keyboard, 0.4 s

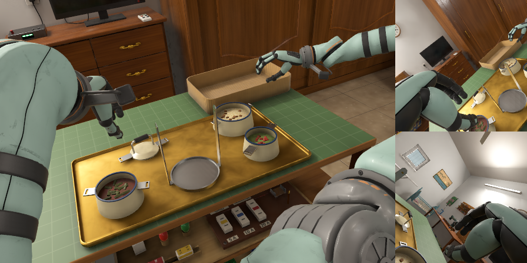R 159 406 875, -72 69 6, -69 -72 6, 28, tips 13 20 105, 18 60 105, 4 61 105. L -154 242 405, 14 94 30, 19 27 -94, 29, tips 13 -19 105, 18 -60 106, 3 -60 105. Camera 600, -6 56 83, 99 11 0

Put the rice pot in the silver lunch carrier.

R> a23 f43 w7 l3 x11 thumb 0 -1 1 index 0 0 1 middle 0 -3 1 L> d19 f4 w59 i10 e10 l3 x13 thumb 0 -5 -1 index 0 3 -1 middle 0 1 -1
